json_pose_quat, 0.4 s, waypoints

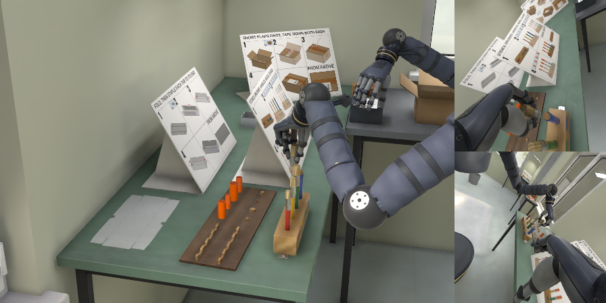R 369 -301 1024, 6 20 -98, 28 94 21, 96, tips 15 -12 123, 21 106 124, 4 106 125, -13 107 122, -28 104 102. L 526 47 973, 1 0 -100, -69 73 -1, 14, tips 14 -33 124, 25 -61 125, 6 -61 124, -10 -43 56, -22 -42 51. Base. Camera 175 1544 1618, 31 -87 -38, -94 -34 0
{"right": {"position": [0.369, -0.301, 1.024], "rotation": [0.017, 0.142, 0.984, 0.102], "gripper": 0.096, "thumb": [0.015, -0.012, 0.123], "index": [0.021, 0.106, 0.124], "middle": [0.004, 0.106, 0.125], "ring": [-0.013, 0.107, 0.122], "little": [-0.028, 0.104, 0.102]}, "left": {"position": [0.526, 0.047, 0.973], "rotation": [0.005, -0.369, 0.929, -0.004], "gripper": 0.014, "thumb": [0.014, -0.033, 0.124], "index": [0.025, -0.061, 0.125], "middle": [0.006, -0.061, 0.124], "ring": [-0.010, -0.043, 0.056], "little": [-0.022, -0.042, 0.051]}, "base": [0.000, 0.000, 0.000]}

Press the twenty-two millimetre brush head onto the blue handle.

{"right": {"position": [0.370, -0.300, 1.023]}, "left": {"position": [0.514, 0.041, 0.970], "rotation": [-0.003, -0.382, 0.924, -0.002], "gripper": 0.000, "thumb": [0.017, -0.044, 0.120], "index": [0.023, -0.054, 0.122], "middle": [0.006, -0.057, 0.122], "ring": [-0.011, -0.043, 0.056], "little": [-0.021, -0.041, 0.051]}}
